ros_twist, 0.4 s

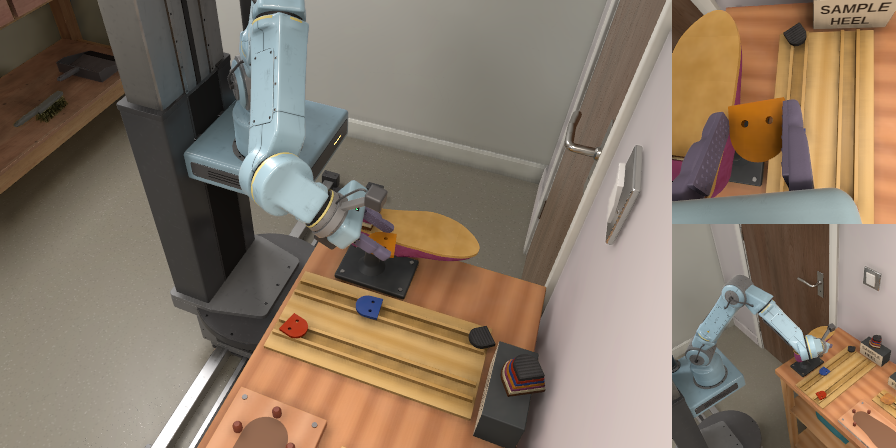R 473 -385 1005, 77 19 -61, 24 -97 0, 44. Base. Camera 630 -936 1635, -27 65 -71, 92 39 1

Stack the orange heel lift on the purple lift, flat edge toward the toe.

twist: {linear: {x: -0.123, y: 0.155, z: 0.018}, angular: {x: 0.00, y: -0.01, z: -0.41}}
gripper: {position: 0.035}
cmd_vel: {linear: {x: 0.000, y: 0.000}, angular: {z: 0.000}}
